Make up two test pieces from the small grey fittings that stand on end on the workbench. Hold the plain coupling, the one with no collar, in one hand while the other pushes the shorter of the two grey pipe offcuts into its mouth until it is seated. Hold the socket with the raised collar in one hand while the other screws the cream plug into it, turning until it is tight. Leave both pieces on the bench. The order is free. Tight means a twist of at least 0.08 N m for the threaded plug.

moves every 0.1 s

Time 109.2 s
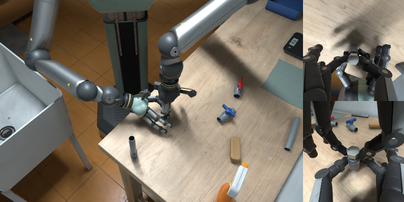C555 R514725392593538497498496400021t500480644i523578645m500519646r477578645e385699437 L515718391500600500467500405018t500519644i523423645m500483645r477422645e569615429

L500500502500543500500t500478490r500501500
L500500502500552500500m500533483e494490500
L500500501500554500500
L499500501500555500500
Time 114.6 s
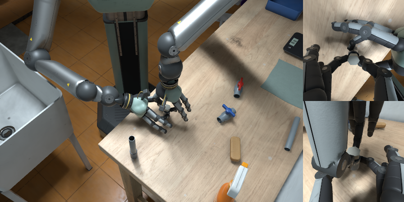C555 R514724392593538497498496400021t500480644i523578645m500519646r477578645e385699437 L514719391500600500407500537019t500520644i523418644m500483646r477419644e565608429

Li500502501r500504502
Li500502501r500503501
Lt500489496m500518493r500502501
Lt500496499i500501500m500506498r500499499
L499499501500499500500t500501500i500499500m500500501r500497499
L499499501500498500500m500499500r500498499
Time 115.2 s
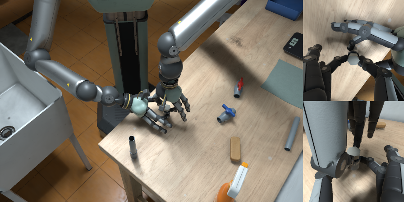C555 R514724392593538497498496400021t500480644i523578645m500519646r477578645e385699437 L514719391500600500407500537021t500520645i523420645m500481647r477421644e565608430

L499500501500497500500t500501500
L500500501500493500500m500500499
L500499501500486500500t500503500i500501500m500498500
L500499501500470500500t500506500i500493496m500495500r500492496
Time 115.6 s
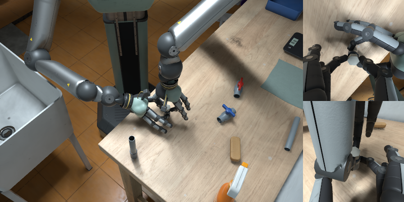C555 R514725392593538497498496400021t500480644i523578645m500519646r477578645e385699437 L514719391500600500403500525025t500522645i523420645m500479646r477420644e566609429

L500500501500455500500i500489493m500494500r500487493
L500500501499448500500i500487492r500486492
L500499501500446499500i500488492m500498500r500487491e503510498
L500499502500447499500i500488491r500490492
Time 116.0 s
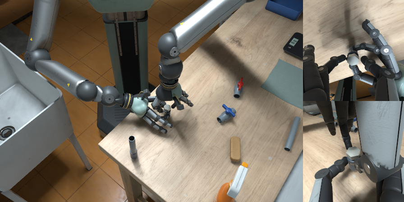C555 R514724392593538497498496400021t500480644i523578645m500519646r477578645e385699437 L514719391500600500411500454035t500527645i523406637m500474647r477405636e568613429

L499499501500446500500r500493494
L499499501500446500500i500495496r500495496
L500499501500446500500i500497497e502509499
L500500501500446500500
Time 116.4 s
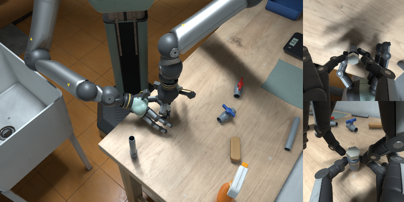C555 R514725392593538497498496400021t500480644i523578645m500519646r477578645e385699437 L514719391500600500473500404035t500527645i523399631m500474647r477397629e570618429

L500499501500450499500
L500499501500468499500
hold
L499499501
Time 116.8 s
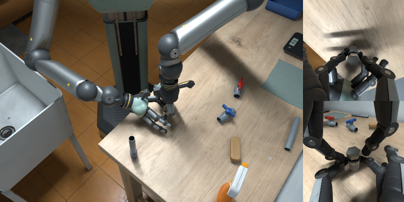C555 R514725392593538497498496400021t500480644i523578645m500519646r477578645e385699437 L514719391501600500521500402035t500527645i523398629m500474647r477397629e571621429

hold
Lt500499500m500502500
Lt500496500m500505500
L500499501499501500500
Lt500496500m500505500
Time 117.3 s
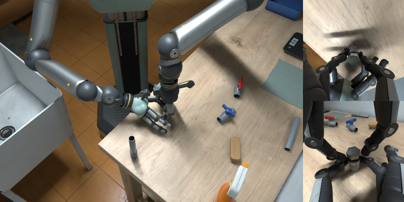C555 R514725392593538497498496400021t500480644i523578645m500519646r477578645e385699437 L514719391501600500520500402029t500525645i523398629m500477647r477397629e571621429

L499499501500504500500t500496500m500505500
L499499501500520500500t500496500m500505500
L500499501500537500500t500496500e497492500
L500499501500546500500t500494498i500502502m500511496r500501501
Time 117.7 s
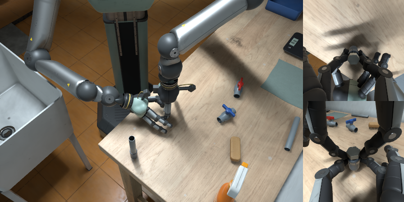C555 R514725392593538497498496400021t500480644i523578645m500519646r477578645e385699437 L514719391500600500491500400023t500521645i523398629m500481647r477397629e570619429

L500500501500547500500t500486494i500506505m500524489r500504503
L499500501500548500500t500480491m500532483r500507506
L499499501500548500500t500483493i500506505m500529486r500506505e493490499
L500499501500547500500t500482493i500506505m500529486r500506505
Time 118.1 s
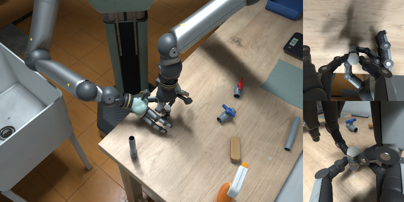C555 R514725392593538497498496400021t500480644i523578645m500519646r477578645e385699437 L514719391501600500428500431019t500519644i523403634m500482646r477403634e569615429

L500498500500548500500i500507505m500530486r500506505
L499499500500547500500i500507505r500506505
L499499500500547501500i500507504e494490500
L500499501500547501500i500507504r500503502
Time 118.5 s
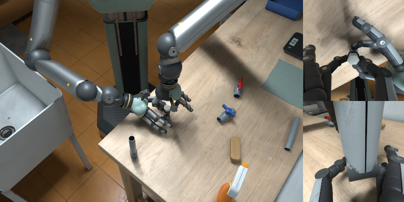C555 R514725392593538497498496400021t500481644i523578645m500519646r477578645e385699437 L514719391501600500400501495019t500519644i523411639m500482646r477410639e566611429

L499498501500544500500
L499499501500527500500t500483493i500506503m500528487
L499499500500510501500
Lt500484493i500505502m500527487
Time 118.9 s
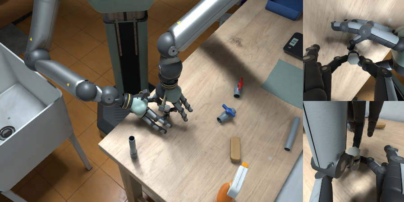C555 R514724392593538497498496400021t500481644i523578645m500519646r477578645e385699437 L514719391501600500407500538019t500519644i523418643m500482646r477413641e565608429

Li500505502
Lt500488495i500502501m500521491r500499499
L498499501500499500500t500496499i500499500m500507498r500499500
L498499501500498500500t500501500i500497499m500500501
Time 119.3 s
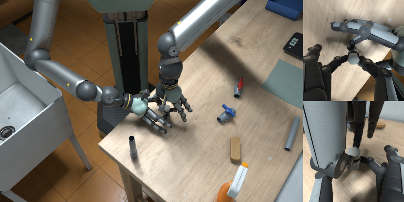C555 R514724392593538497498496400021t500480644i523578645m500519646r477578645e385699437 L514719391500600500407500538021t500520644i523420644m500482646r477414642e565608429

Lm500499500r500499499
L499499501499497500500
L500500501499493500500t500501499m500500499r500501501
L500500501500486500500t500503500m500498500r500502502
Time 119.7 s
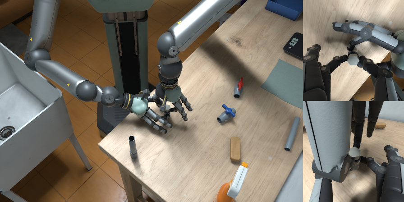C555 R514725392593538497498496400021t500480644i523578645m500519646r477578645e385699437 L514719391500600500405501530024t500521644i523419644m500480646r477413641e565609429

L500499501500469500500t500506500i500493496m500495500r500495497
L500499501500454500500i500487492m500494500r500491494
L499499501500447500500t500504501i500487492m500496500r500489492e503510498
L500499501500446500500i500487491r500494495
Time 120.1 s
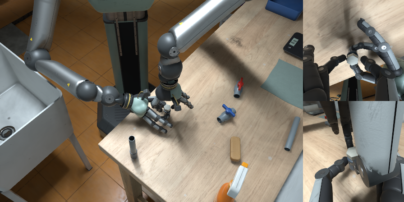C555 R514724392593538497498496400021t500480644i523578645m500519646r477578645e385699437 L514719391500600500407500462034t500526645i523407637m500474647r477406637e567612429

L500500501500446500500i500490492r500496497
L499500501500447500500i500493494r500496496
L500499501500447499500e501510498
L500499501500446499500i500498498
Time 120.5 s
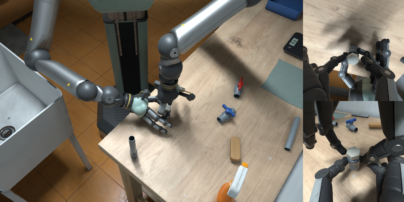C555 R514725392593538497498496400021t500480644i523578645m500519646r477578645e385699437 L514719391500600500464500407035t500527645i523399630m500474647r477406636e570617429

L499499501499446500500r500495496
L500499501499451500500
L500499502500469500500r500496497e499504499
Li500499500r500496497
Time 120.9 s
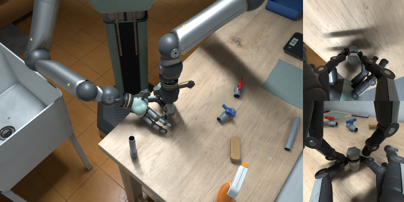C555 R514725392593538497498496400021t500480644i523578645m500519646r477578645e385699437 L514719391500600500521500402035t500527645i523398629m500474647r477402633e571621429

L499499501r500496496
L499499501500500500500
Lr500496496
Lr500496496
Lt500498500m500501500
L500499501500501500500t500495500m500505500
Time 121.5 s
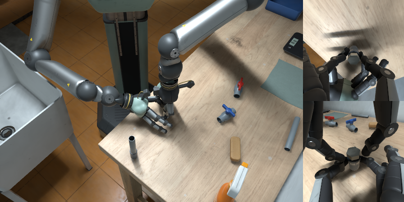C555 R514725392593538497498496400021t500480644i523578645m500519646r477578645e385699437 L514719391500600500521500402034t500526645i523397629m500475646r477402633e571620429

Lt500495500
Lt500495500m500505500
L500500500500504500500t500495500m500505500
L500500500500520500500t500499500m500501500
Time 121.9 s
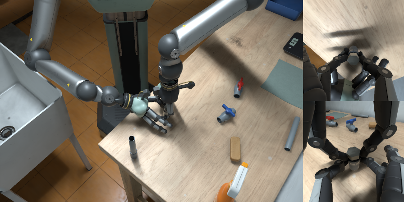C555 R514725392593538497498496400021t500480644i523578645m500519646r477578645e385699437 L514719391500600500514500401023t500521645i523397629m500480647r477402633e571620429

L500499501500538500500t500492497i500502501m500513496r500497497
L500499502500546500500t500483493i500505504m500526488r500499500
L499499502500547500500t500477490i500506505m500534482r500503502e495491499
L499499501500547500500t500482492i500506505m500528486r500505504
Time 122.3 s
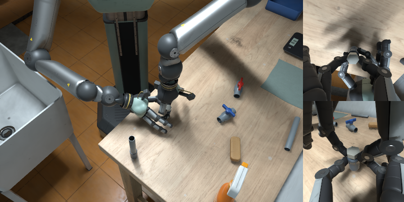C555 R514724392593538497498496400021t500480644i523578645m500519646r477578645e385699437 L514719391500600500449501414017t500518644i523402633m500483645r477404635e570617429

L500499501499547500500t500483493i500506505m500527488r500506505
L500499500499548500500i500507505m500526488r500507505e495490500
L500499500500547500500i500507504r500505503
L499499500500546500500t500484493i500507504r500503502
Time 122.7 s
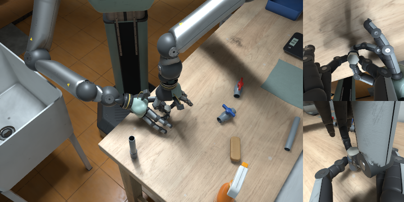C555 R514725392593538497498496400021t500481644i523578645m500520646r477578645e385699437 L514719391501600500405501469019t500518644i523411639m500482646r477411640e567613429

L499499500500547501500t500484494i500507504m500526489r500504502
L500499500500547501500i500507504r500505503e493490500
L499499500500544501500i500507504
L499498500500528500500i500507503m500525489r500504502
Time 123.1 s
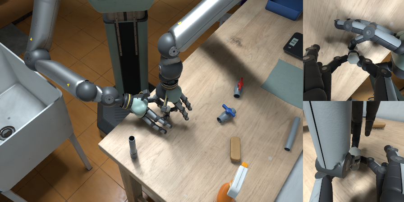C555 R514725392592538497498496400021t500481644i523578645m500520646r477578645e385699437 L514719391501600500406500534019t500519644i523418643m500482646r477416642e565609429

L499498500500510500500t500484494m500524490
hold
L499499500t500485494i500501501m500523490r500503501
Lt500489496m500517493r500502501
Lt500496499m500506498r500499500
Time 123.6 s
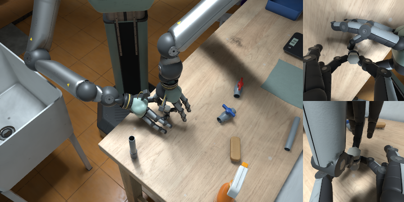C555 R514725392593538497498496400021t500481644i523578645m500520646r477578645e385699437 L515719391501600500407501538019t500519645i523422645m500482646r477420644e565608429

L498499500499498501500t500501500i500500499m500500501
Li500500499m500499500
L499499501500497500500
Rm500459476 L499500501500493500500t500501499m500500499
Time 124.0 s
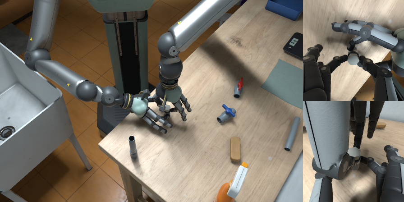C555 R514725392593538497498496400021t500481644i523578645m500520646r477578645e385699437 L514719391500600500406500534023t500521645i523422644m500480646r477417644e565608429

L499500501500486500500t500503500i500498499m500498500r500499499
L500499501500470500500t500507500i500492496m500495500r500493495
L500499501500454500500t500506500i500483491m500494500r500487491
L500499501500447500500t500504500m500496500r500485490
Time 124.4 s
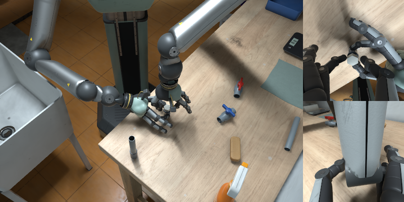C555 R514725392593538497498496400021t500481644i523578645m500519646r477578645e385699437 L514719391500600500402500483033t500526645i523411639m500475646r477409638e567612429

L500499501500447499500i500485490r500488492e502510498
L500500501500446499500i500491493r500492494
L499499501499446500500i500493494r500496496
L499499501499446500500
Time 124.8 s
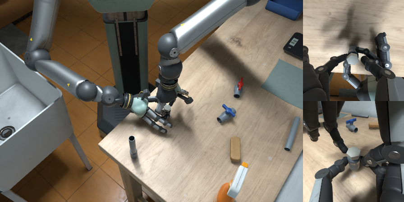C555 R514725392593538497498496400021t500481644i523578645m500519646r477578645e385699437 L514719391500600499446500416035t500527645i523400631m500474646r477400631e569616429

L500499501500447500500i500497498r500498498e500509498
L500500501500448500500r500498498
L500499501500450500500e500505499
L500499501500468500500
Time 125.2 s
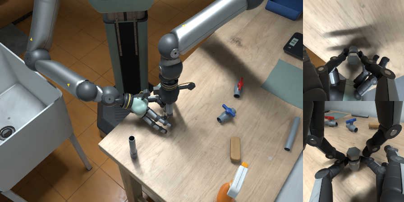C555 R514725392593538497498496400021t500481644i523578645m500519646r477578645e385699437 L514719390500600500517500402035t500527645i523397629m500474646r477402633e571620429

hold
Lr500497498
L500500502500500500500
Lr500496496
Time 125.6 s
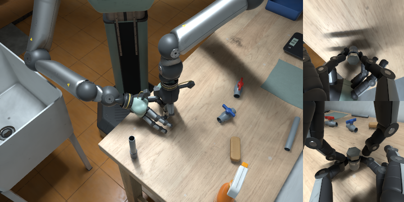C555 R514724392593538497498496400021t500481644i523578645m500519646r477578645e385699437 L514719391500600500521500402035t500527645i523397629m500474646r477400632e571620429

Lt500499500m500501500r500497497
L499499501500501500500t500496500m500504500
hold
Lt500496500m500504500
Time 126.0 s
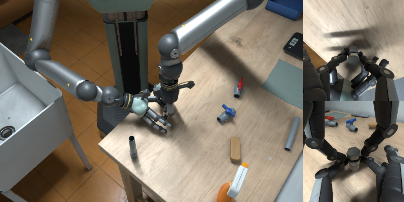C555 R514725392593538497498496400021t500481644i523578645m500519646r477578645e385699437 L514719391500600500520500402029t500524645i523397629m500477646r477398629e571620429

L500499501500504500500t500496500m500504500
L500499501500520500500t500496500m500504500
L500499501500538500500t500496500m500504500e495491499
L499499502500545500500t500493498i500501501m500511496r500501501
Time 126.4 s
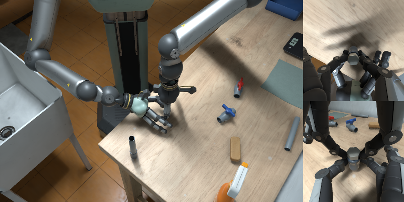C555 R514724392593538497498496400021t500481644i523578645m500519646r477578645e385699437 L514719391500600500482500402023t500521645i523397629m500480647r477398629e570618429

L499499502500547500500t500483493i500504503m500527488r500505504
L500500501500547500500t500480491i500508506m500532484r500506505
L500499501500547500500m500529485r500506505e494490500
L500499501500547500500t500480491i500506505m500530485r500506505
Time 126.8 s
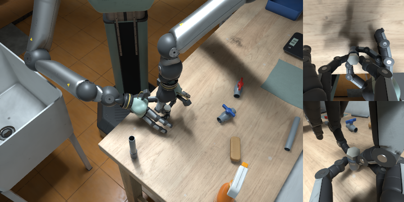C555 R514725392593538497498496400021t500481644i523578645m500519646r477578645e385699437 L514719391501600500422501437019t500519644i523404635m500482646r477404634e568614429

L499499501500547500500i500507505r500507505
L499498500500548501500t500480491r500507505
L499499501500547501500i500507504r500507504e494489500
L499499501500547501500i500507504m500530485r500507504
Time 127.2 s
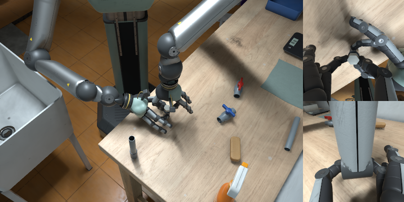C555 R514724392592538497498496400021t500481644i523578645m500520646r477578645e385699437 L514719391501600500400501504019t500519644i523412640m500482645r477412640e566609429

L499499501500545501500i500507504r500507504e499501499
L499499501499528500500i500507504m500531485r500507504
Li500507503r500506503
hold
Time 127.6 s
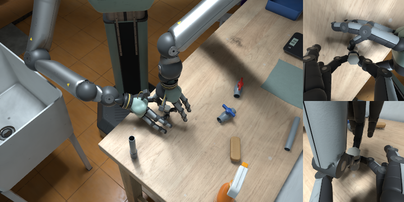C555 R514724392593538497498496400021t500481644i523578645m500520646r477578645e385699437 L514719391501600500407501537019t500519644i523420644m500482646r477420644e565609429

L499499501500500501500
Li500501501r500502501
hold
Lt500485494m500524490
L499499501500499500500t500495498m500509497r500499500
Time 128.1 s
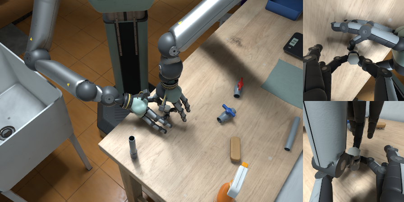C555 R514724392593538497498496400021t500481644i523578645m500520646r477578645e385699437 L514719391500600500407501538019t500519644i523422645m500482646r477422645e566609429

L499499501500498500500t500501500i500500499m500500501
Lm500499500
L499499501500498500500
L499500501500493500500t500501499m500500499
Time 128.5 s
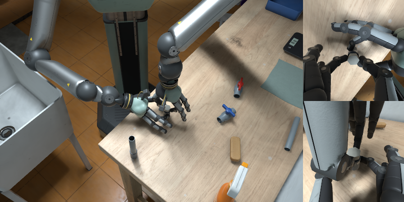C555 R514724392593538497498496400021t500481644i523578645m500520646r477578645e385699437 L514719391501600500407501536023t500521644i523422645m500480646r477420645e566609429

L500500501500486500500t500503500i500498499m500498500r500499499
L500499501500470500500t500505500m500496500
L500499501500454500500t500503500
L500500501500447500500i500499500m500498500
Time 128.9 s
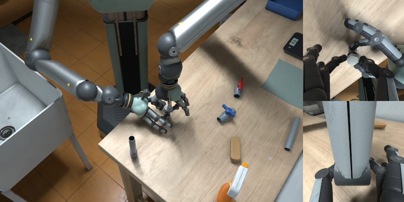C555 R514724392593538497498496400021t500481644i523578645m500519646r477578645e385699437 L514719391500600500400500493030t500524644i523421644m500477646r477420644e567612429

L500500501500446500500t500501500i500493497r500493496
L500499501500447500500t500501501i500488494m500499500r500488493
L500499501499446500500t500502501i500485491r500485491e502509499
L499499501499446499500i500486490r500486491
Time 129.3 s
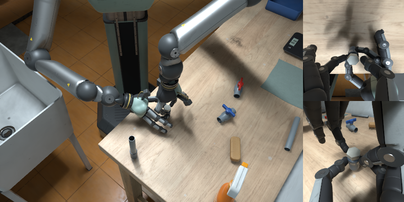C555 R514725392593538497498496400021t500481644i523578645m500519646r477578645e385699437 L514719391500600500437500422032t500525644i523410639m500476646r477409638e570617429

L499499501500447500500i500489492m500499500r500490492
L500499501500446500500t500501500r500494495e501508499
L500500501500450500500i500496497e497498499
L500499501500468500500
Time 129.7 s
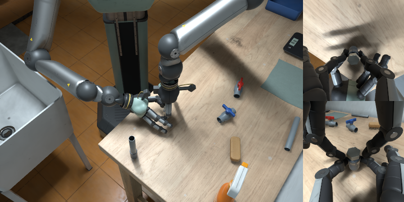C555 R514725392593538497498496400021t500481644i523578645m500519646r477578645e385699437 L514719391500600500512500401034t500526645i523399630m500475646r477399631e570619429

hold
hold
Lr500499499
Lt500499500i500499499m500501500
Lt500495500m500504500
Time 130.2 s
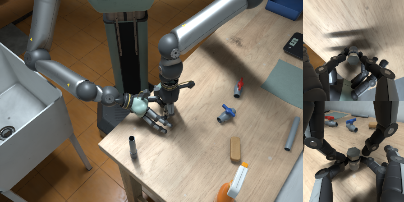C555 R514725392593538497498496400021t500481644i523578645m500519646r477578645e385699437 L514719391500600500521500402033t500526645i523398630m500475646r477398630e570619429

L499499501500501500500
Lm500504500
L499499501500504500500t500495500m500504500
L499499501500520500500m500504500
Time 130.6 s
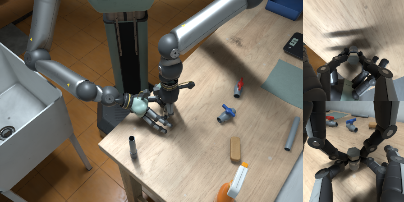C555 R514725392593538497498496400021t500481644i523578645m500519646r477578645e385699437 L514719391500600500514500401024t500521645i523398629m500480646r477398629e570619429

L500500501500538500500t500499500m500501500
L500500502500545500500t500490496i500503502m500516494r500503502e494490499
L500499502500547500500t500481492i500506505m500529486r500506505
L500499501500547500500t500479491i500506505m500531485r500506505
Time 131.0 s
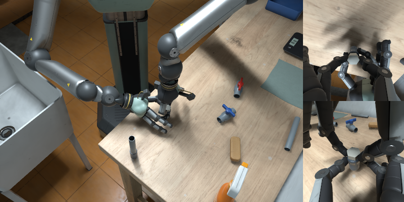C555 R514724392593538497498496400021t500481644i523578645m500520646r477578645e385699437 L514719391500600500448500414019t500519644i523401632m500482645r477401632e568615429

L499499501500547500500t500479491i500506505m500531485r500506505
L500499501500547500500i500506505r500506505
L500499500500548500500i500507505r500507505e493489500
L499499500500547501500i500507504m500530485r500507504
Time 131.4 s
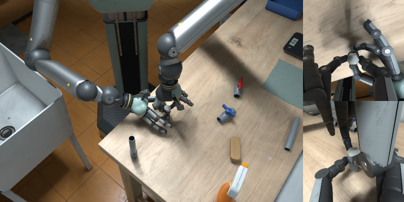C555 R514725392593538496498496400021t500481644i523578645m500520646r477578645e385699437 L514719391501600500405501469019t500519644i523409638m500482646r477409638e566611429

L499499501500547501500t500481492i500507504m500530486r500507504
L499499501499547501500i500507504m500529486r500507504e499499500
L499499500499543500500i500507504r500507504
L499499500500527500500i500507504r500507504
